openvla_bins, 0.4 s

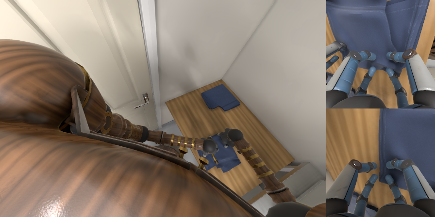R 534 251 914, 34 30 89, -86 -27 42, 43, tips 0 -28 179, 34 2 180, 1 34 180, -27 0 179. L 361 306 887, 34 31 89, -37 91 -17, 52, tips 0 37 179, 32 0 179, 0 -35 180, -36 1 180. Base. Camera 971, 0 -45 -90

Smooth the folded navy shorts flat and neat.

131 121 114 128 120 123 73 128 122 128 128 127 127 127 127 127 121 128 128 135 124 113 130 123 120 78 128 128 128 133 128 128 128 124 127 128 127 128 128 128 128
